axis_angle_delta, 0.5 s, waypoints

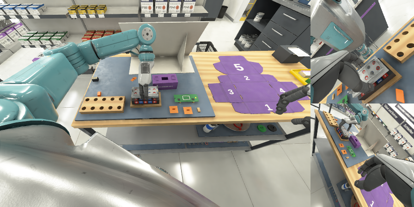R 444 -227 210, 0 0 -100, 57 82 0, 22, tips 15 28 124, 23 65 125, 6 65 125. L 415 236 86, 0 0 -100, 87 49 0, 58, tips 16 -7 124, 23 -80 125, 7 -80 125. Base. Camera 137 34 477, 50 27 -82, 47 -88 0

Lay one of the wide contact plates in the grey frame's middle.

right gripper: 2.2; thumb: 0.0 0.0 0.0; index: 0.0 0.0 0.0; middle: 0.0 -0.1 0.0
left position: 0.0 0.0 4.4; gripper: 7.2; thumb: -0.1 0.4 0.0; index: 0.0 -1.0 0.0; middle: 0.0 -1.0 0.0
base: 0.0 0.0 0.0
